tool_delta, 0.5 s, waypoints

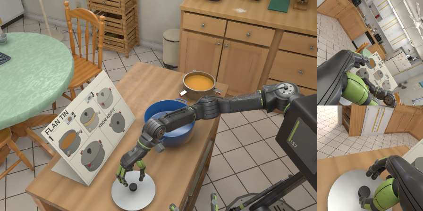R -96 958 584, 4 93 -37, -94 -10 -34, 46, tips 15 16 124, 23 77 125, 6 78 125, -10 40 66, -21 39 60. L 98 719 369, -27 -9 96, 96 -6 26, 96, tips 15 12 123, 21 -106 124, 4 -106 125, -13 -107 122, -28 -104 102. Base. Camera 1031, 0 69 72, 100 0 0

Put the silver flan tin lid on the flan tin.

R484500537500500501489t500505500i500495500m500495500l500500500 L500500500 B500500501
